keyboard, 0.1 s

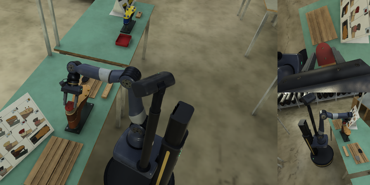R -313 1082 917, -12 85 -50, -97 0 24, 53. Base. Camera 1318, 6 72 69, 100 -8 0

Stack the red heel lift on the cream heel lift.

> s1 x5
